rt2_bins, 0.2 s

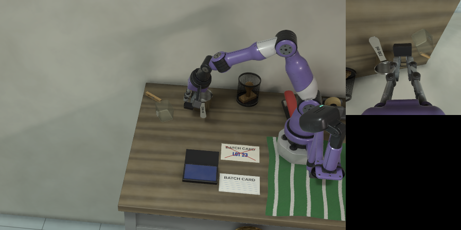R 378 -88 111, 27 -29 -92, 96 12 24, 13. Camera 295 1417 1358, 7 -75 -66, -99 -11 1

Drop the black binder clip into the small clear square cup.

0 151 121 127 111 129 152 227
